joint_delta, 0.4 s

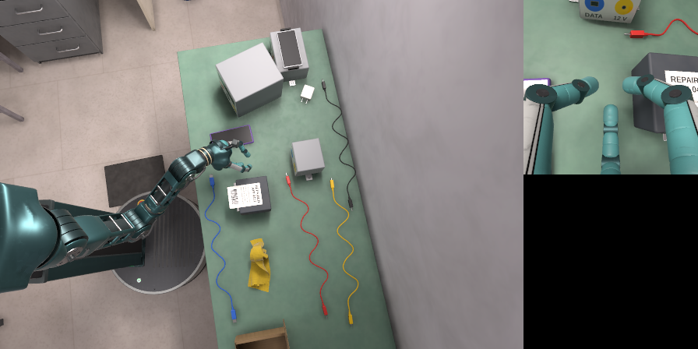R joints -41 6 117 -2 -57 133, 495 255 86, 71 -5 -71, -26 -95 -19, 32, tips 0 -25 152, 21 12 152, -21 12 153. Torso joints 627. Base. Camera 549 -23 1253, 0 19 -98, 100 -3 0

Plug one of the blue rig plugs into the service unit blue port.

R530413607578568579501t500500500i501500500m500500500 B500500500
